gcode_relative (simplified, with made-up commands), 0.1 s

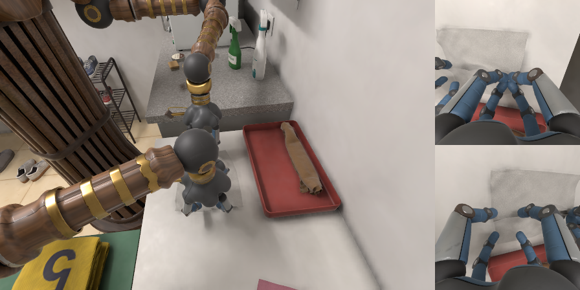R 680 -179 872, -9 21 -97, 40 90 16, 67, tips 0 -43 179, 43 0 179, 0 43 179, -43 0 179. L 604 -6 871, 9 -21 -97, -92 37 -16, 5, tips 0 14 176, 10 2 174, 1 -10 175, -12 -1 175. Base. Camera 834 -444 1419, -26 62 -74, 94 33 -5

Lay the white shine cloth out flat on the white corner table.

T1 G91 G1 X-0.9 Y1.0 Z-0.5 A0.0 B0.0 C0.0 S66.3
T2 G91 G1 X0.0 Y0.0 Z0.0 A0.0 B0.0 C0.0 S0.0
